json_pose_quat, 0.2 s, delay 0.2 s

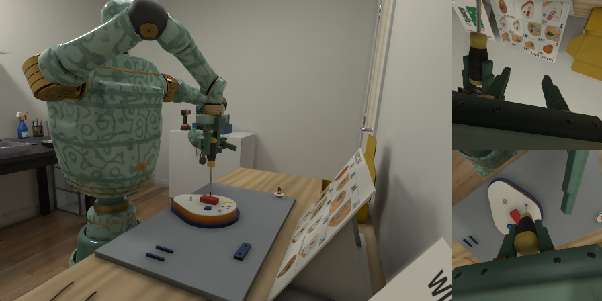R 395 70 977, 0 0 -100, 28 96 0, 29. L 406 171 969, 87 -49 -5, 49 87 0, 56. Base. Camera 795 -705 1150, -40 90 -19, 91 42 4
{"right": {"position": [0.395, 0.070, 0.977], "rotation": [0.001, -0.142, -0.990, 0.001], "gripper": 0.029}, "left": {"position": [0.406, 0.171, 0.969], "rotation": [0.666, 0.185, 0.702, -0.173], "gripper": 0.056}, "base": [0.000, 0.000, 0.000]}

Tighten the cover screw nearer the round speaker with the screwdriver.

{"right": {"position": [0.394, 0.070, 0.979], "rotation": [0.003, -0.160, -0.987, 0.000], "gripper": 0.019}, "left": {"position": [0.406, 0.171, 0.968], "rotation": [0.665, 0.185, 0.702, -0.173]}}
